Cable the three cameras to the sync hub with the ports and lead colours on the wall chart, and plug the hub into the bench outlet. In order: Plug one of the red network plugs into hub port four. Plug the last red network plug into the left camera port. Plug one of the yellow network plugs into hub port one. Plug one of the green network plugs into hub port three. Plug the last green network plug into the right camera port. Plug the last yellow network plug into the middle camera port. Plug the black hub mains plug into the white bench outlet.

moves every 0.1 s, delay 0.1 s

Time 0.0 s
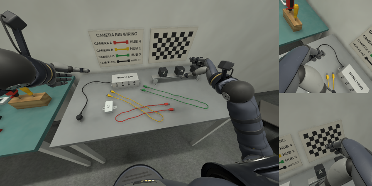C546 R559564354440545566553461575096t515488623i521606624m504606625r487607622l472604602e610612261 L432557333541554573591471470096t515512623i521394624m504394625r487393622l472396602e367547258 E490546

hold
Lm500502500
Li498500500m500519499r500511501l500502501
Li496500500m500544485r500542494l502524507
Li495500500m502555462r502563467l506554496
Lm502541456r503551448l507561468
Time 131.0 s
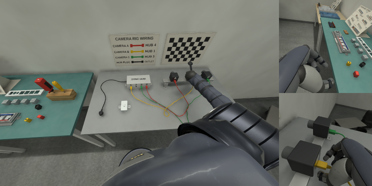C554 R613649394505587549600494501015t514526624i515569625m507543571r489541561l478540556e604602292 L339612255484568571598500522016t515475624i515431626m506457574r490459566l479461560e377520176 E473553

Rm499500502l500500502 Lt500515502i500483502m499496521
Rr500500502 Lt500528501i503473501m498473543
Rr500500502 Lt501531498i506471498m497446544
Rr500500502l501500501 Lt501523496i506480496m501447528
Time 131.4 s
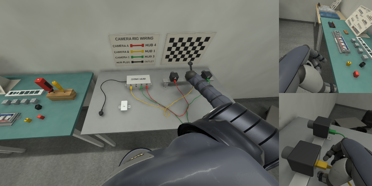C554 R613649394505587549600494501015t515525624i515568626m506543574r490541563l478540558e604602292 L339612255484568571598500522055t514496627i517409628m504444609r490459566l479461560e377520176 E473553

Li506490497m502465507
Lm502484500
Rr500499501l500499501 Li502496499
hold
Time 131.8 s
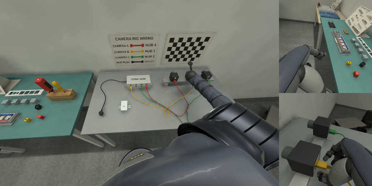C554 R613650394505587549600494501015t515525624i515569626m506543574r490541565l479540559e604602292 L339612255484568571598500522096t515512623i523398625m506396625r490459566l479461560e377520176 E473553

hold
hold
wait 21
L499500500501499499500
L497501500504496498500
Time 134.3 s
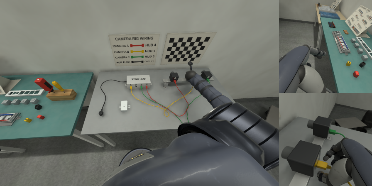C554 R613650394505587549600494501015t515525624i515569626m506543574r490540566l478539560e604602292 L339612255484568571598500522096t515512623i524394624m506394625r490459566l479461560e377520176 E473553

L495501501507492495500
L492502502511489493500
L490503504515485491500
L488504504518481488500
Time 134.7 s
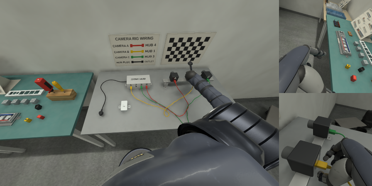C554 R613650394505587549600494501015t515525624i515569626m506543574r490540566l478539560e604602292 L336612256479560577593488534096t515512623i524394624m506394625r490459566l479461560e376523174 E473553

L487506504521477485500
L486508503524473483500
L487511503527470480500
L488515504529467478500
